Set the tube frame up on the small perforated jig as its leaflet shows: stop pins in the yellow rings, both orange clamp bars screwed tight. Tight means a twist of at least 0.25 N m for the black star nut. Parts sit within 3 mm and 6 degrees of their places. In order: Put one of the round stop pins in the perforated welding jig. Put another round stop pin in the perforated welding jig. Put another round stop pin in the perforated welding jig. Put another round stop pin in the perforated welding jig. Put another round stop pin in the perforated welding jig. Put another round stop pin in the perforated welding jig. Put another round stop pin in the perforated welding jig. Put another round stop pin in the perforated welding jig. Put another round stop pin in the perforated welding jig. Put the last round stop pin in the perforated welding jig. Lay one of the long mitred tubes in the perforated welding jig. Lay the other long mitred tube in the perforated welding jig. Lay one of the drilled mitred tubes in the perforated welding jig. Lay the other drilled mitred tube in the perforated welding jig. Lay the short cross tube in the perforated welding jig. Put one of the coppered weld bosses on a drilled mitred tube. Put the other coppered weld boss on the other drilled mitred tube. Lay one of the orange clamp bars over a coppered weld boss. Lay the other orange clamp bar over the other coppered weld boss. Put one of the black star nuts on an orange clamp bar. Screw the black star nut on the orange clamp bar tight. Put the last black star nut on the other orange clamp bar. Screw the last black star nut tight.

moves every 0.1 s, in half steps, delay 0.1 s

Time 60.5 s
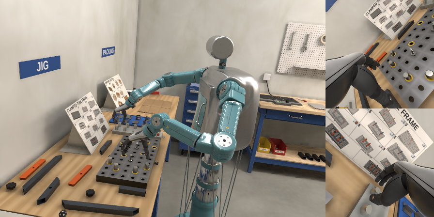C518 R437661653501600500400501509034t515522625i524571625m507571626e518586689 L483643509500600500596500472096t515512623i521394624m504394625e569604469

R489556513
R495546504
R500528500
hold
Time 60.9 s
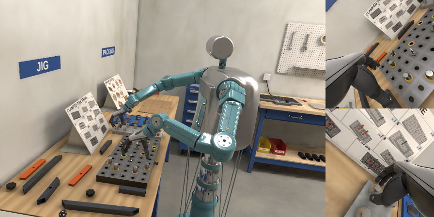C518 R433672658501600500401501511034t515522625i524571625m507571626e516591683 L483643509500600500596500472096t515512623i521394624m504394625e569604469

hold
R500500500
Rt500504500i500497500m500497500
Rt500506500i500495500m500494500
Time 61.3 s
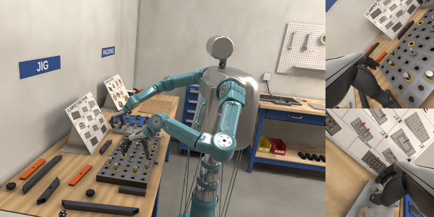C518 R433673657500600501401500511034t515523625i524571625m507571626e516592682 L483643509500600500596500472096t515512623i521394624m504394625e569604469

Rt500506500i500495500
Rt500505500i500495500m500494500
Rt500505500i500495500m500494500
Rt500500499i500495500m500494500
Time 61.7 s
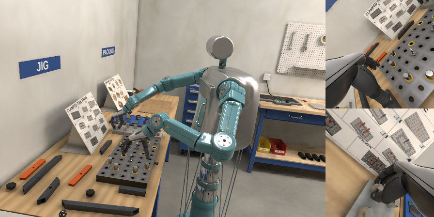C518 R433673657500600500401500511021t515529625i524565626m507564626e516592682 L483643509500600500596500472096t515512623i521394624m504394625e569604469

Rt500499500i500494500m500499500
Rt500504499i500499500m500498499
Rt501511498i499498499m500496498
Rt501513497i499497499m499495498
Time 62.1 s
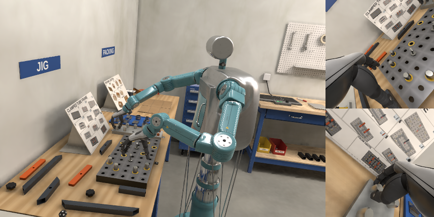C518 R433673657500600500401500511019t515528625i524561626m507562626e516592682 L483643509500600500596500472096t515512623i521394624m504394625e569604469

R500496500i499496499
R500474500m500494497
R500452497i499495498
R506448478m500494498
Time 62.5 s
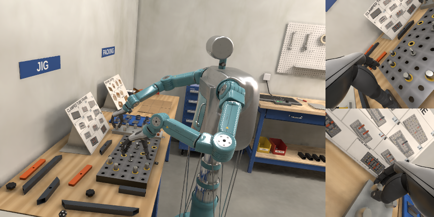C518 R433671657500600501401500511017t515531624i524562626m506562626e516591683 L482643509500600500596500472096t515512623i521394624m504394625e569604469

R516458454
R524474428t501512497i499494499
R530486412t501514496i499494498m500493497e489496481
R536494403i499493498e485500469
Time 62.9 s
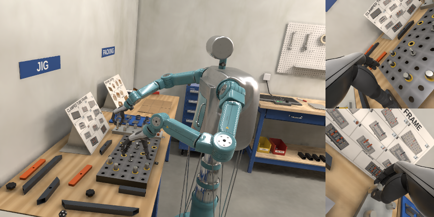C518 R437662646500600500401500511016t515531625i524562626m506562626e516587685 L483643509500600500596500472096t515512623i521394624m504394625e569604469

R536494403e483502463
R537496401e484506457
R534496401499500498500e485510452
R534494401e486512446
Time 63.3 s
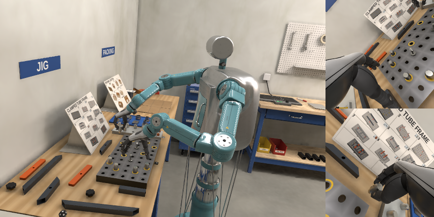C518 R445661625500600501401500511016t515531624i524562626m507562626e513588678 L483643509500600500596500472096t515512623i521394624m504394625e569604469

R535494405e485506445
R532496415
R524502428
R516516454
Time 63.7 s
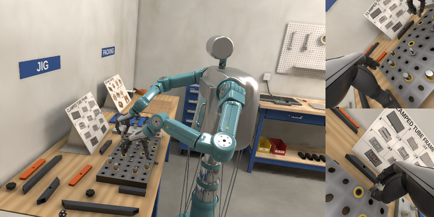C518 R451660608500600500401500511016t515531624i524562626m507562626e510590666 L483643509500600500596500472096t515512623i521394624m504394625e569604469

R509526479
R502520496
hold
hold
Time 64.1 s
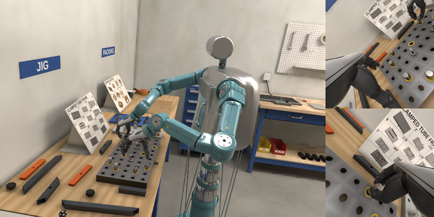C518 R453665602501600500401501511016t515531624i524562626m507562626e510593661 L482643509500600500596500472096t515512623i521394624m504394625e569604469

hold
R500500500
R500502500501500502500
R502506499
R502508499501500502500
R500510500
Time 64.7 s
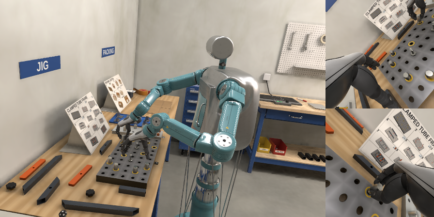C518 R453665602500600501401500511016t515531624i524562626m507562626e510593660 L483643509500600500596500472096t515512623i521394624m504394625e569604469

R500510500
R500510500
R500510500
R500512500
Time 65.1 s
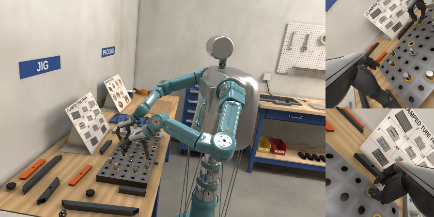C518 R453668601499600501401499511016t515531624i524562626m507562626e511594660 L483643509500600500596500472096t515512623i521394624m504394625e569604469

R500512500
R500508500
R500504500
hold
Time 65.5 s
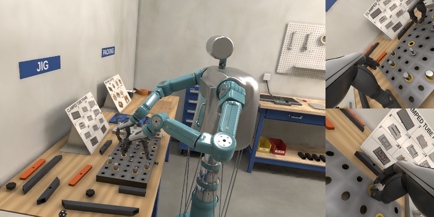C518 R453670602500600501401499511016t515531624i524562626m507562626e511596659 L483643509500600500596500472096t515512623i521394624m504394625e569604469

hold
Rt500512497i499494498m499494498
Rt500505499i500498499m500497499
Rt500499500i500501500m500501500
Rt500499500i500501500
Rt500498500i500502500m500502500
Rt500498500i500502500m500502500
Rt500496500i500505500m500505500
Rt500494500i499507500m500507500
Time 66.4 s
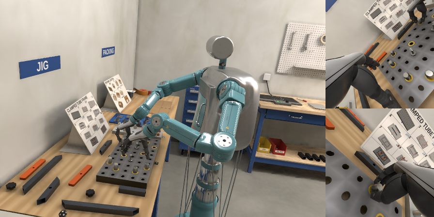C518 R453670602499600501401499511021t515528625i524564625m507564626e511596659 L483643509500600500596500472096t515512623i521394624m504394625e569604469

hold
hold
Ri500501500
Rm500500499
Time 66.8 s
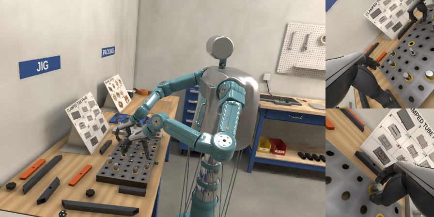C518 R453670602499600501401499511034t515523625i524571625m507571626e511596659 L483643509500600500596500472096t515512623i521394624m504394625e569604469

R500498500
R500480500
R500456500e489472513
R496448515
R491454539
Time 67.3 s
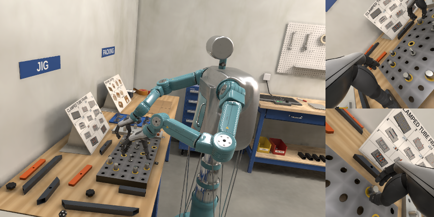C518 R453664602499600501401499511034t515522625i524571626m507571625e510593660 L483643509500600500596500472096t515512623i521394624m504394625e569604469

R483474565
R478492585
R476504599e517486567
R475506602e519486563
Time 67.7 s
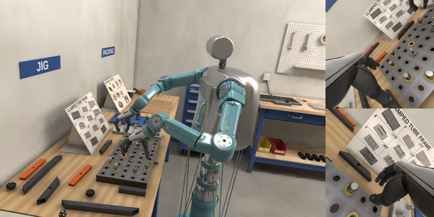C518 R449660617499600501401499511034t515522625i524571626m507571625e511589671 L483643509500600500596500472096t515512623i521394624m504394625e569604469

R474504603e521488559
R474504603e523490555
R474504603e524490550
R475504602499500498500e522490544
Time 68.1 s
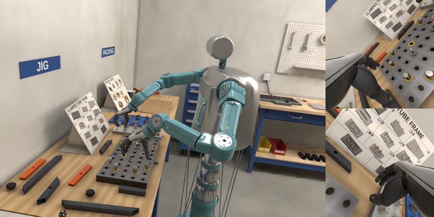C518 R444661639500600501401499511034t515522625i524571626m507571625e515586684 L483643509500600500596500472096t515512623i521394624m504394625e569604469

R475504602e520490538
R472504602e517492530
R474506598e515496524
R477510591e512500516
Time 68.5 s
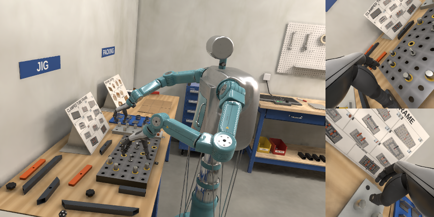C518 R438662660500600500401500511034t515522625i524571626m507571625e519584692 L483643509500600500596500472096t515512623i521394624m504394625e569604469

R483526569e503510500
R491544541
R496550518
R499546506
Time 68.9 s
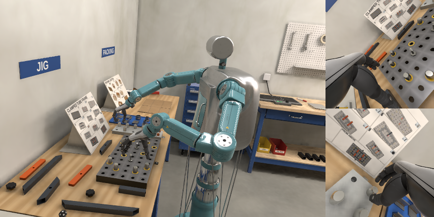C518 R435668673501600500401501511034t515522625i524571626m507571625e521586693 L483643509500600500596500472096t515512623i521394624m504394625e569604469

R499530498
hold
hold
hold
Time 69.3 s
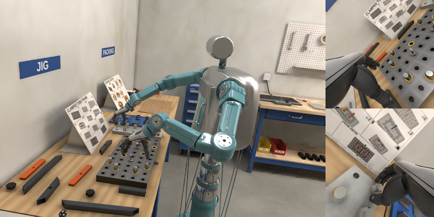C518 R435673673500600500401500511034t515522625i524571626m507571625e520590690 L483643509500600500596500472096t515512623i521394624m504394625e569604469

Rt500506500i500495500m500496500
hold
Rt500506500i500494500m500495500
Rt500506500i500494500m500495500
Rt500505500i500494500m500495500
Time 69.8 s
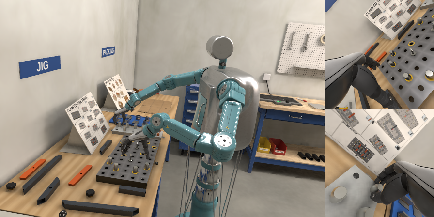C518 R435673673500600500401500511024t515528625i524566626m507567625e520590690 L483643509500600500596500472096t515512623i521394624m504394625e569604469

Rt500500499i500494500m500495500
Rt500503499i500498500m500499500
Rt501509498i499497499m500498499
Rt502515496i499496498m499497498
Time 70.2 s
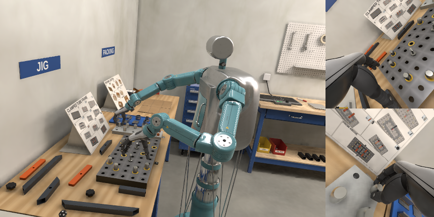C518 R435673673500600500401500511019t515528625i524561626m507563626e520590690 L483643509500600500596500472096t515512623i521394624m504394625e569604469

Rt502516496i499495498m499495498
R500490500t501515496i499493498m500494498
R500466500t501513496
R500440500i499492497m500493497
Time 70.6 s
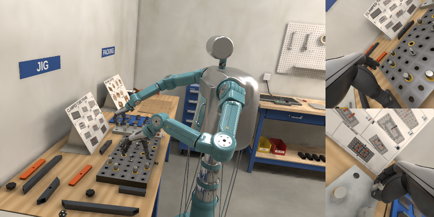C518 R435673673500600500401500511016t515532624i524563626m506564625e520590690 L483643509500600500596500472096t515512623i521394624m504394625e569604469

R502424496
R508426484
R521446460e507468520
R533472437e501480509
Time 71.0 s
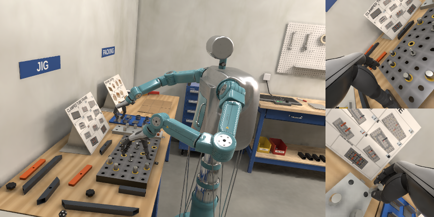C518 R436659672500600501401500511016t515532624i524562625m506563625e522583696 L483643509500600500596500472096t515512623i521394624m504394625e569604469

R542490418e497494500
R548498409e494504492
R548498406e491508484
R549498408e488510479
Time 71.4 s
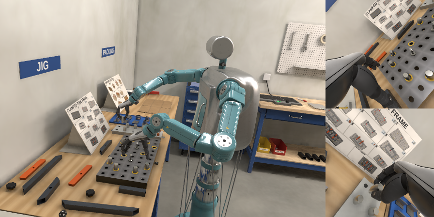C518 R444655656500600501401500511016t515532624i524562625m506563625e522581697 L483643509500600500596500472096t515512623i521394624m504394625e569604469

R551500406e483512473
R550502405e481512467
R548500406e478514459
R548500409e477514455
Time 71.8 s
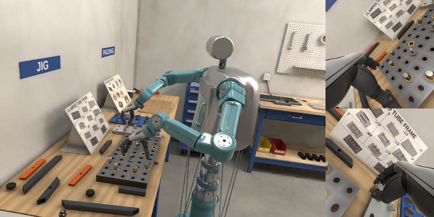C518 R455655636500600500401500511016t515532624i524562625m506563625e518583691 L483643509500600500596500472096t515512623i521394624m504394625e569604469

R547500412e479516451
R541508421e482518451
R531524441e488524457
R520538463e495526469
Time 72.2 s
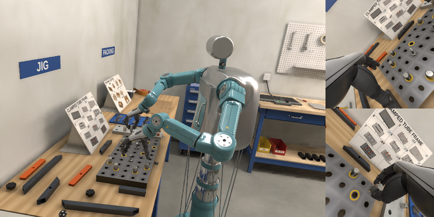C518 R464656617500600500401500511016t515532624i524562625m506563625e514587681 L482643509500600500596500472096t515512623i521394624m504394625e569604469

R508544484e502524482
R502536496e503518490
R500518500e503508498
hold
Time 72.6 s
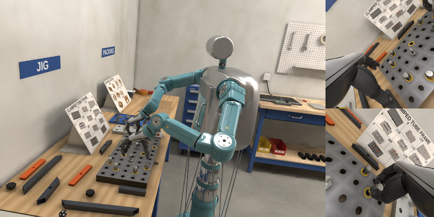C518 R467664612500600501401500511016t515532624i524562625m506563625e514592676 L483643509500600500596500472096t515512623i521394624m504394625e569604469

hold
hold
R500500500
R502502499
R502506499503500500500
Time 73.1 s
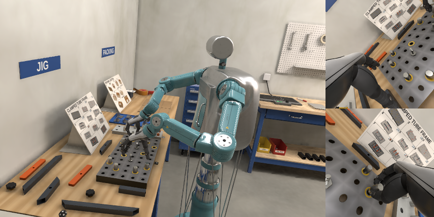C518 R467665612500600500401500511016t515532624i524562625m506563625e514592676 L483643509500600500596500472096t515512623i521394624m504394625e569604469

R500508500
R500510500
R502510499
R502512499
